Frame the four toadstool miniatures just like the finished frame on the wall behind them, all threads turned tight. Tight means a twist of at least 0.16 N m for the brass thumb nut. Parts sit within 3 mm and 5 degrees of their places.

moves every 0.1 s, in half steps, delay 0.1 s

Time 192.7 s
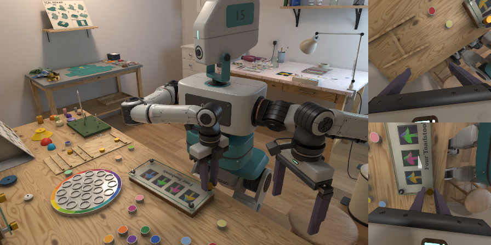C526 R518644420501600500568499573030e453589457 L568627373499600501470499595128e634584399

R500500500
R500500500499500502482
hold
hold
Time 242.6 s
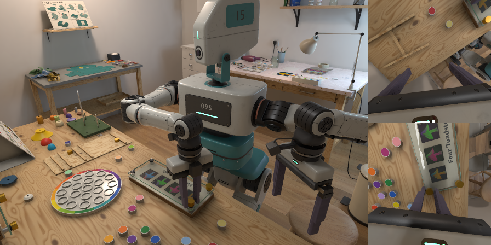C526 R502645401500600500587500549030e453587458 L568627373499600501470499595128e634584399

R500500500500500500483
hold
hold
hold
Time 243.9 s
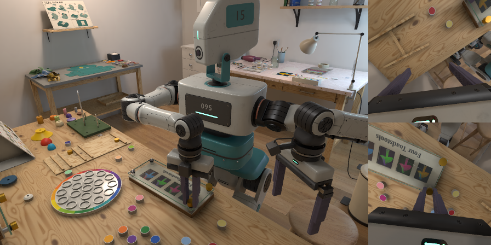C526 R502645401500600500573500431021e453585458 L568627373499600501470499595128e634584399

R500500500501606498500
R500500500500608500500
R500500500500608500500
R500500500500608500500
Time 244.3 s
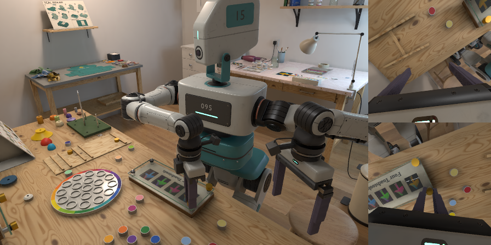C526 R502645401500600500509500400021e453584458 L568627373499600501470499595128e634584399

R500500500500606500500
R500500500500606500500
R500500500500608500500
R500500500500608500500
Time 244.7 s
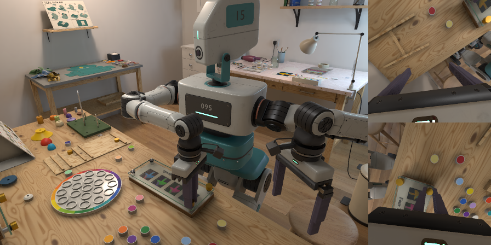C526 R502645401500600500433500426021e453583458 L568627373499600501470499595128e634584399

R500500500500606500500
R500500500500606500500
R500500500500608500500
R500500500500608500500
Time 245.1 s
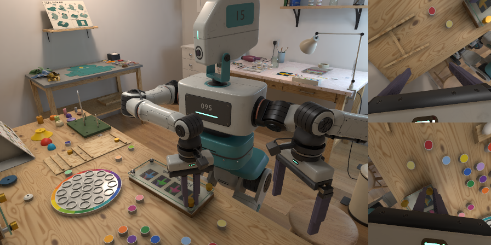C526 R502645401500600500400500498021e453581458 L568627373499600501470499595128e634584399

R500500500500608500500
R500500500500606500500
R500500500500606500500e500498500
R500500500500608500500
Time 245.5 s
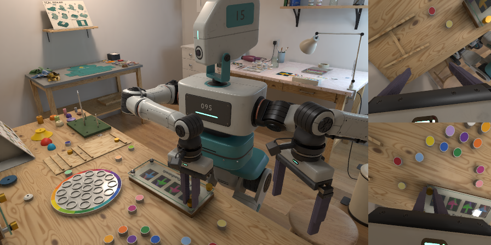C526 R502645401500600500430500572021e454580459 L568627373499600501470499595128e634584399

R500500500500608500500
R500500500500606500500
R500500500500606500500
R500500500500608500500
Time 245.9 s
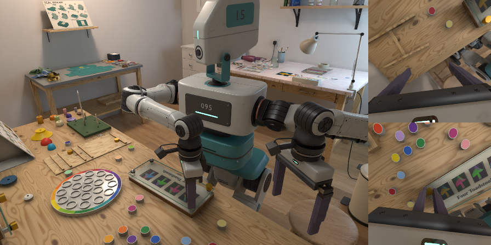C526 R502645401500600500516500599021e454578459 L568627373499600501470499595128e634584399

R500500500500600500510
R500500500500562500509
hold
hold
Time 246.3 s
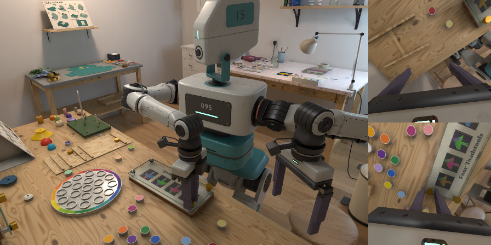C526 R502645401500600500551500586030e454576459 L568627373499600501470499595128e634584399

R500500500500492500500
R500500500500454500500
R500500500500414500500
R500500500500396500500
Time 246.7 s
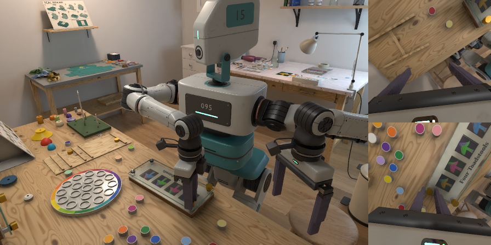C526 R502645401500600500519500598030e454577459 L568627373499600501470499595128e634584399

R500502500500394500500
R500500500500394500500
R498500499500392500500
R500500500500392500500
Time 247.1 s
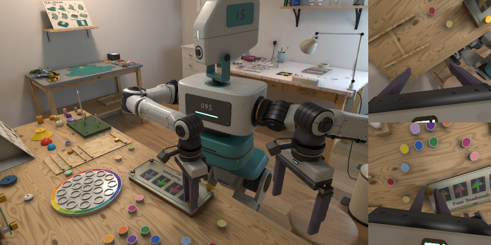C526 R502645401500600500433500574030e454580458 L568627373499600501470499595128e634584399

R500500500500394500500
R500500500500394500500
R500500500500392500500
R500500500500392500500
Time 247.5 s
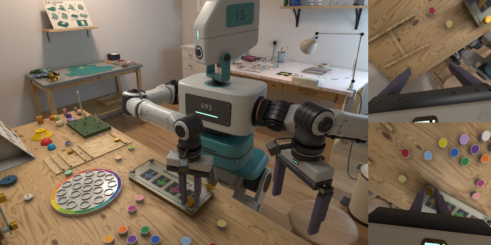C526 R502645401500600500401500512030e454582458 L568627373499600501470499595128e634584399

R500500500500392500500
R500500500500394500500
R500500500500394500500
R500500500500392500500
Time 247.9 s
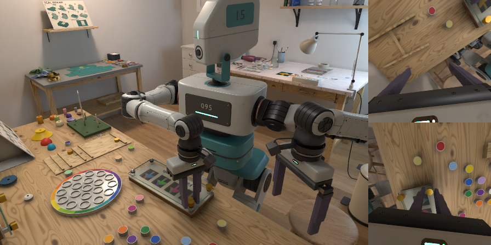C526 R502645401500600500424500435030e453583458 L568627373499600501470499595128e634584399

R500500500500392500500
R500500500500394500500
R500500500500394500500
R500500500500392500500
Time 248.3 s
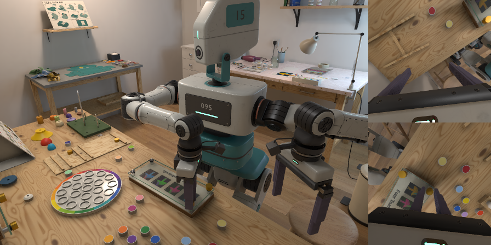C526 R502645401500600500506500400030e453585458 L568627373499600501470499595128e634584399

R500500500500392500500
R500500500500394500500
R500502500500394500500
R500502500502394501500
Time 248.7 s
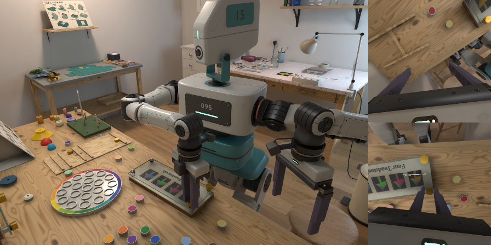C526 R502645401500600500577500436030e453586458 L568627373499600501470499595128e634584399

R500500500502392501500
R500500500500392500500
R500500500500394500500
R500500500500394500500
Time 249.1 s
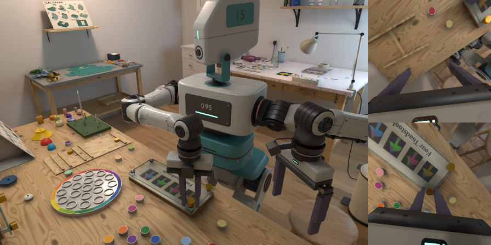C526 R502645401500600500600500503030e453587457 L568627373499600501470499595128e634584399

R500500500500400500500
R500500500500438500500
hold
R500500500500498500500
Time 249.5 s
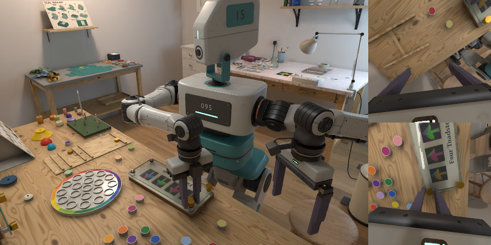C526 R502645401500600500587500549030e453587457 L568627373499600501470499595128e634584399

R500500500500500500482
hold
hold
hold
hold
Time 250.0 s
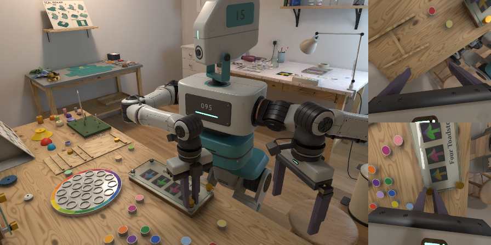C526 R502645401500600500587500549021e453587457 L568627373499600501470499595128e634584399

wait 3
R500500500500546500500
R500500500499592502500
R500500500499606502500
R500500500500606500500
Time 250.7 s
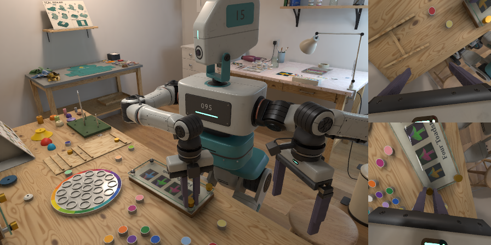C526 R502645401500600500600500506021e453586457 L568627373499600501470499595128e634584399

R500500500500606500500
R500500500500606500500
R500500500500608500500
R500500500500608500500
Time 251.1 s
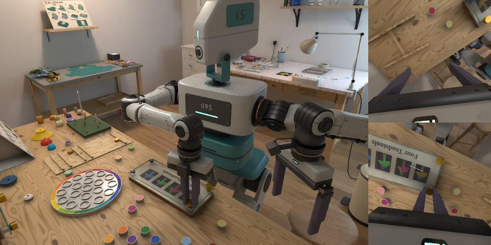C526 R502645401500600500573500431021e453585458 L568627373499600501470499595128e634584399

R500500500500606500500
R500500500500606500500
R500500500500608500500
R500500500500608500500
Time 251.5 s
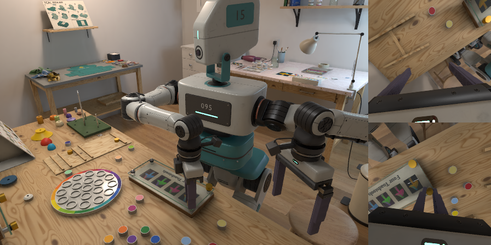C526 R502645401500600500499500400021e453584458 L568627373499600501470499595128e634584399

R500500500500608500500
R500500500500608500500
R500500500500606500500
R500500500500606500500
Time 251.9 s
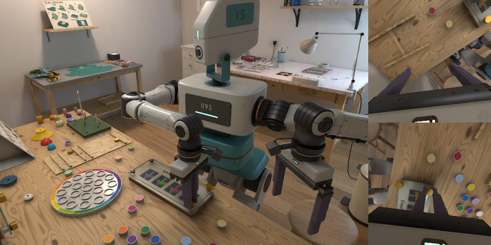C526 R502645401500600500420500440021e453583458 L568627373499600501470499595128e634584399

R500500500500608500500
R500500500500608500500
R500500500500606500500
R500500500500606500500
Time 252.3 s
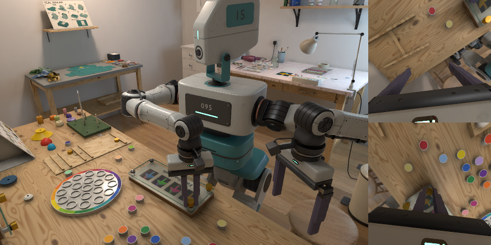C526 R502645401500600500400500508021e453581458 L568627373499600501470499595128e634584399

R500500500500608500500e500502500
R500500500500608500500
R500500500500608500500
R500500500500606500500
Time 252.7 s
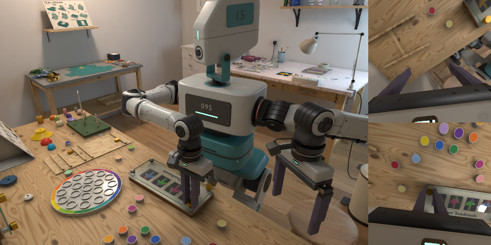C526 R502645401500600500447500585021e454580458 L568627373499600501470499595128e634584399

R500500500500606500500
R500500500500608500500
R500500500500608500500
R500500500500600500510
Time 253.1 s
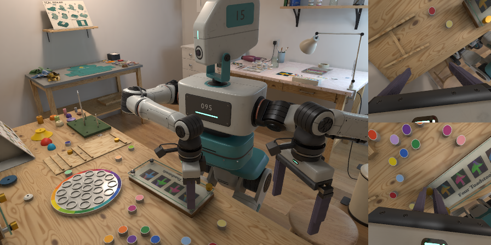C526 R502645401500600500526500597021e454578459 L568627373499600501470499595128e634584399

R500500500500562500509
hold
hold
R500500500500492500500
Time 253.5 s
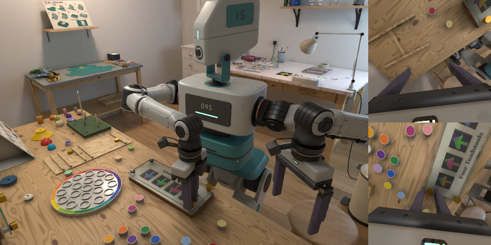C526 R502645401500600500551500586030e454577459 L568627373499600501470499595128e634584399

R500500500500454500500
R500500500500414500500
R500500500500396500500
R500500500500394500500
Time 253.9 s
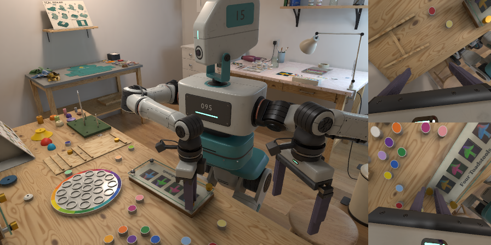C526 R502645401500600500499500600030e454579459 L568627373499600501470499595128e634584399

R500502500500394500500
R500500500500392500500
R500500500500392500500
R500500500500394500500
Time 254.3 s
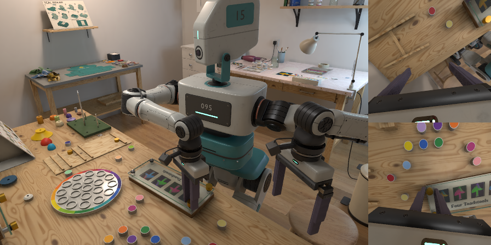C526 R502645401500600500426500567030e454581458 L568627373499600501470499595128e634584399

R500500500500394500500
R500500500500392500500
R500500500500392500500
R500500500500394500500
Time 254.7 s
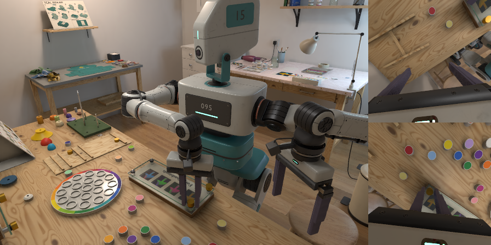C526 R502645401500600500400500491030e453583458 L568627373499600501470499595128e634584399

R500500500500394500500
R500500500500392500500
R500500500500392500500
R500500500500394500500
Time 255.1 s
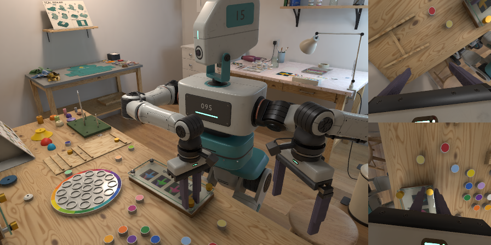C526 R502645401500600500439500421030e453584458 L568627373499600501470499595128e634584399

R500500500500394500500
R500500500500392500500
R500500500500392500500
R500500500500394500500
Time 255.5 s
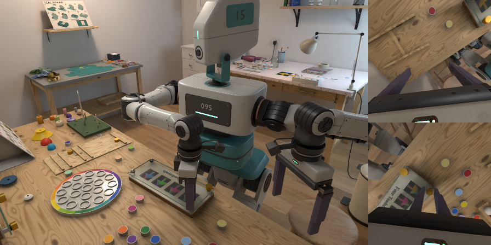C526 R502645401500600499506499400030e453585458 L568627373499600501470499595128e634584399

R500500500502394501500
R500500500502392501500
R500500500500392500500
R500500500500394500500
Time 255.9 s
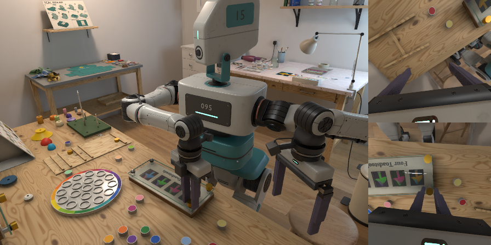C526 R502645401500600500577500437030e453586458 L568627373499600501470499595128e634584399

R500500500500394500500
R500500500500392500500
R500500500500392500500
R500500500500400500500
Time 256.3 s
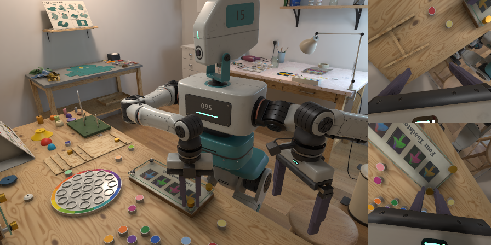C526 R502645401500600500599500513030e453587457 L568627373499600501470499595128e634584399

R500500500500440500500
R500500500500480500500
hold
R500502500500500500482
